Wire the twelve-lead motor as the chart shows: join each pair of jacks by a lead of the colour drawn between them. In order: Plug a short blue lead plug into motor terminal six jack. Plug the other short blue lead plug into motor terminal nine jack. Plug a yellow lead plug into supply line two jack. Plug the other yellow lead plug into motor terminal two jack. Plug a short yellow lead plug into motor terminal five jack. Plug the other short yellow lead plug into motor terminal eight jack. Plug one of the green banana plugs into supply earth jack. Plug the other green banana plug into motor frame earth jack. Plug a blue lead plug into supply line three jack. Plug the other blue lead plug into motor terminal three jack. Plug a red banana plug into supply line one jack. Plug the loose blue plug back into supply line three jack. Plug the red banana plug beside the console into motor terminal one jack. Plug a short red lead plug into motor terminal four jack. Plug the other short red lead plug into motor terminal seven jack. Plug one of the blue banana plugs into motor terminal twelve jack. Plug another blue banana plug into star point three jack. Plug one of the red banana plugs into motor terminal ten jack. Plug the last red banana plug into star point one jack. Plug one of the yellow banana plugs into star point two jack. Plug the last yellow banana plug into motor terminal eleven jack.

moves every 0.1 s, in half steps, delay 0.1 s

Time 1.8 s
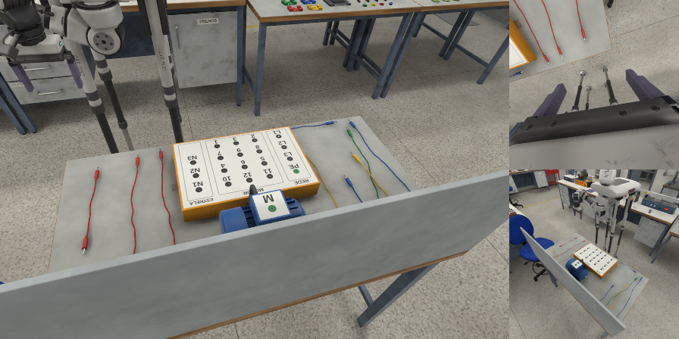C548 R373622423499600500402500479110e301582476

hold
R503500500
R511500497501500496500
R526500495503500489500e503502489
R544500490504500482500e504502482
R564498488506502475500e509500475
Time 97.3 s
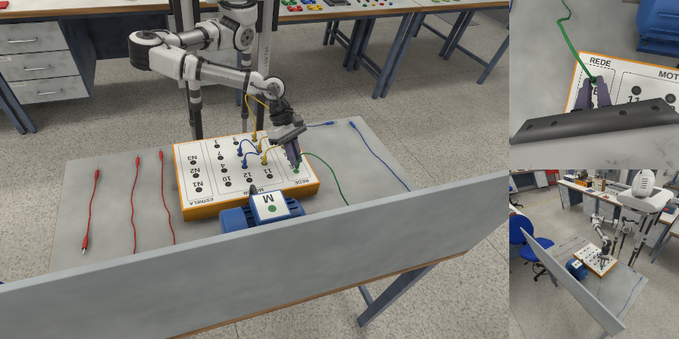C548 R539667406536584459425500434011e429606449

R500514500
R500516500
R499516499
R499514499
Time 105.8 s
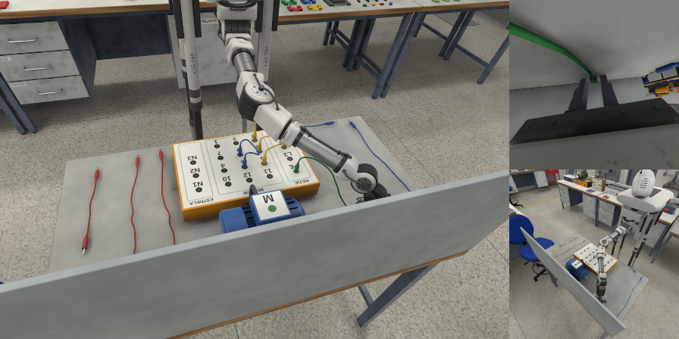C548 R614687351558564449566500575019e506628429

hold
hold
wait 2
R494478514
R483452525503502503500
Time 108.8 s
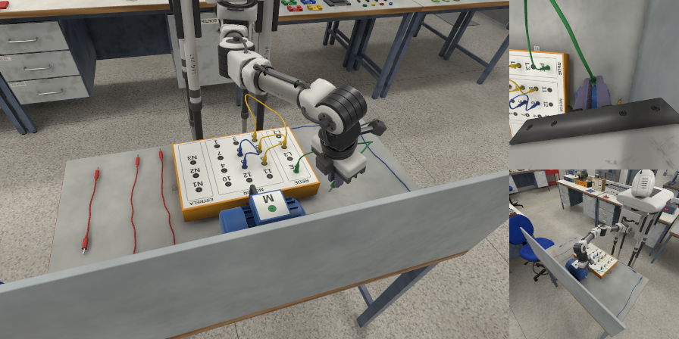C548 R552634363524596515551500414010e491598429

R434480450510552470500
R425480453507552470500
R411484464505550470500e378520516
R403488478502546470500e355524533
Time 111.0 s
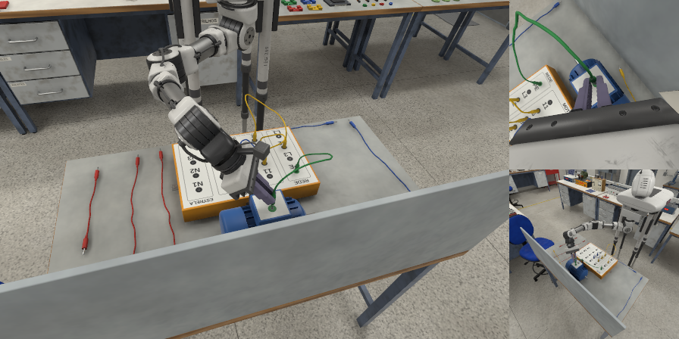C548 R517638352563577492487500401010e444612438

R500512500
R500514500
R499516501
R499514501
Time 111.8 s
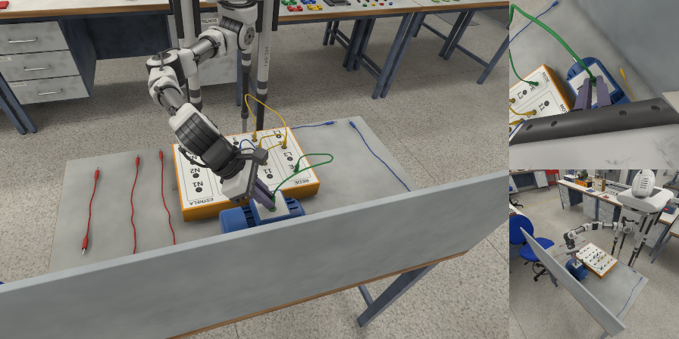C548 R517642352564576491487500401010e443615439

R497526500503500503500
R497532500
R499502499501500501500
hold
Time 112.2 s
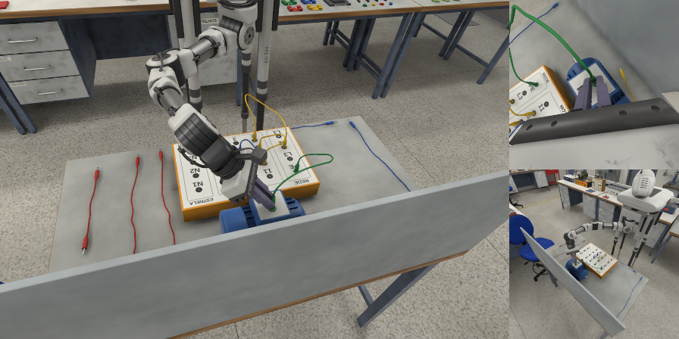C548 R517642352565575491487499401010e443615439

hold
R500502500500500503500
hold
hold
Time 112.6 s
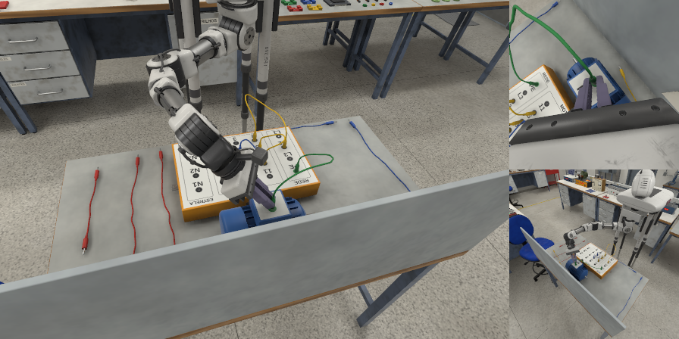C548 R517642351564576491487500401010e443615438

R497502500503500503500
hold
hold
hold
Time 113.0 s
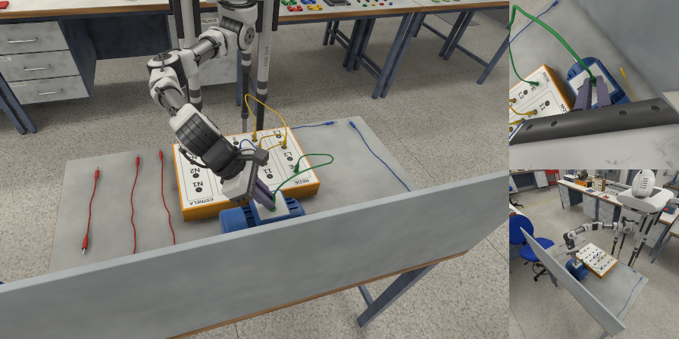C548 R517642351564577492487501401010e444615438

R499504501
R499510501
R499514501
R499518499
R499524499
R499528499
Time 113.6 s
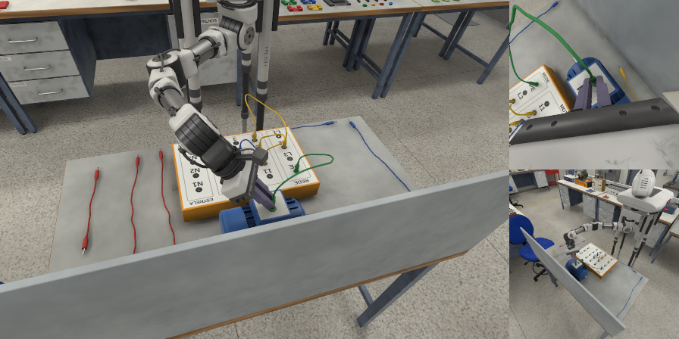C548 R517642351564576491487500401010e444616438

R500530500
R500536500
R500538500
hold
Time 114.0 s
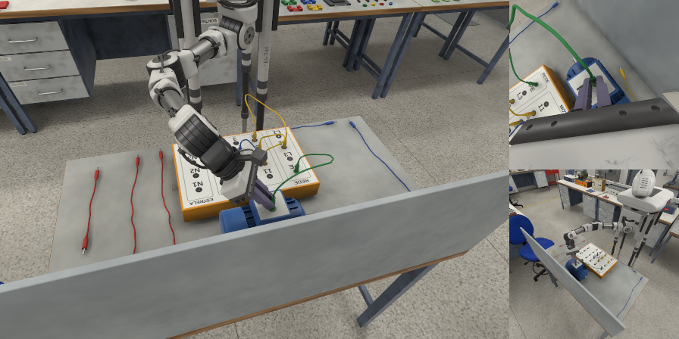C548 R517643351565575491487500401010e443616438

R497528500
R497530500
hold
hold
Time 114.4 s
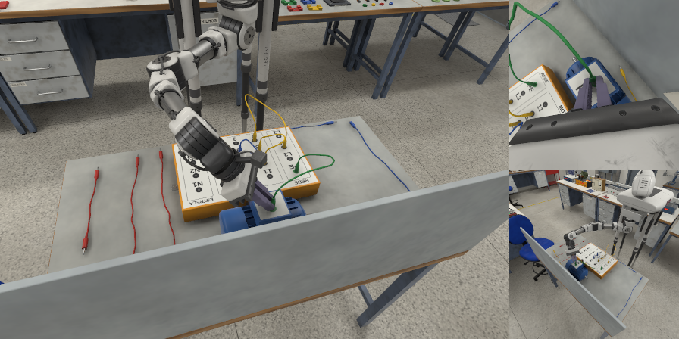C548 R517644351565575491487500401010e443617438

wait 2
R499514501e501488501
R500502500
R499500501
hold
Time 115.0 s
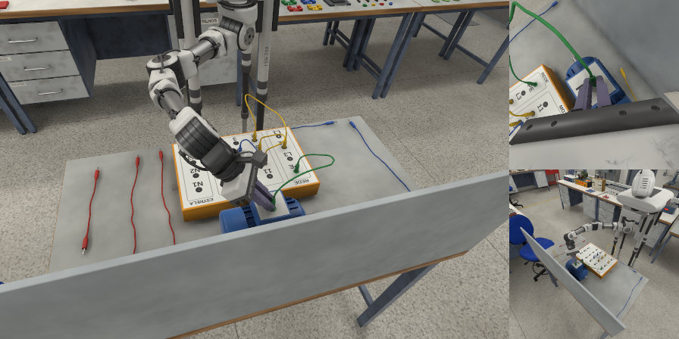C548 R517644351564576492487500401010e443616438

hold
hold
R500500500500500500500
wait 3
R500500500500500500520
hold
hold
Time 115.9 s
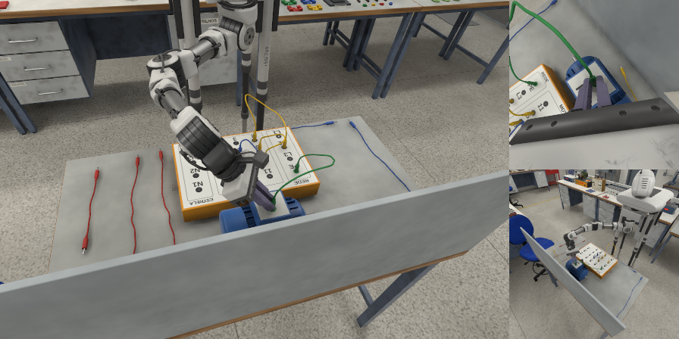C548 R517644351564577492487501401010e444615438

hold
hold
hold
R496492501
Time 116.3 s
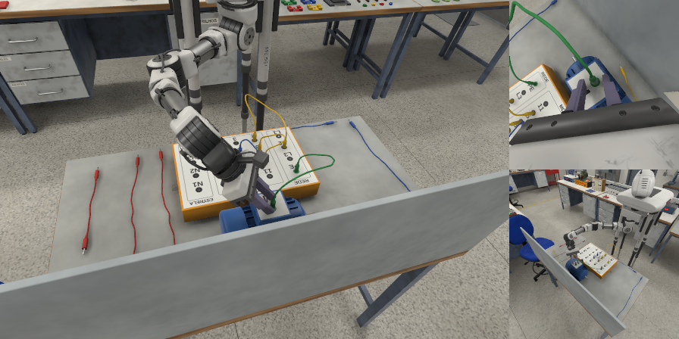C548 R517644351564577492487501401030e444615438

R486470503
R470442504
R459412507
R457396514500500503500e494440508
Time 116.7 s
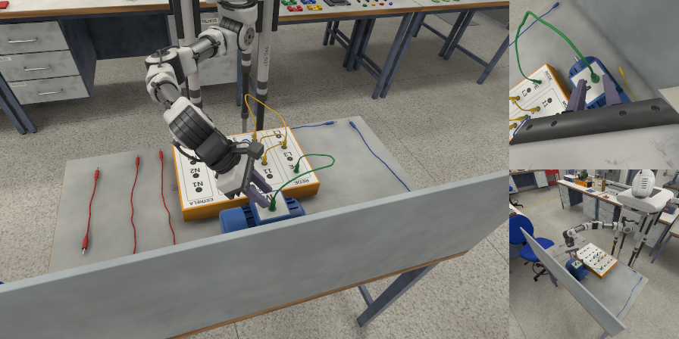C548 R513636352564577492487500401030e443613439

R470390529501504507500e489428517
R495404549503506511500e480430528
R533434574504510516500
R564464591504512521500
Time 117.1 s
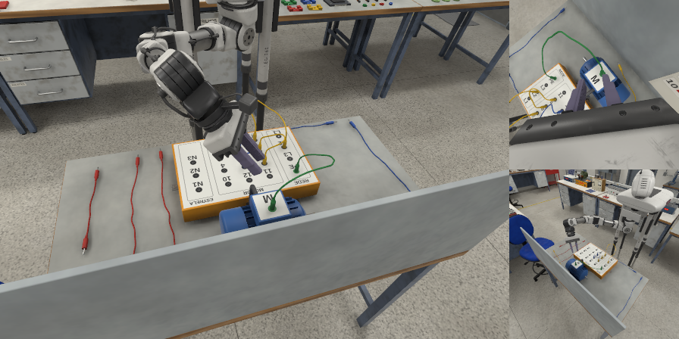C548 R509616359559580490483501401030e440600442

R581486597507514524500e490442527
R585494596508518526500
R584500594511520528500e527452502
R583502593511520531500e544480479
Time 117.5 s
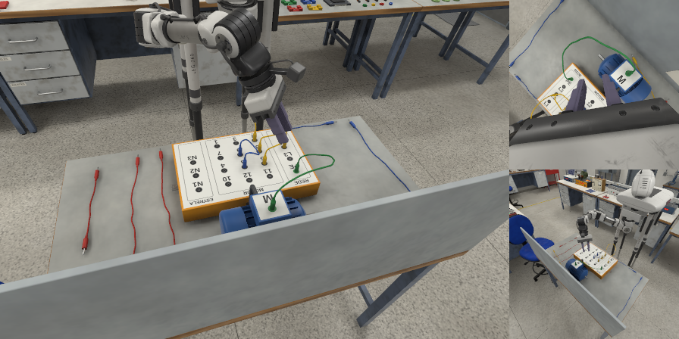C548 R525613378543589488472500404030e438589448

R583502590514520531500e563496464
R581502588515522533500e575482465
R581504588517524534500e589480465
R578506588518524533500e598476468
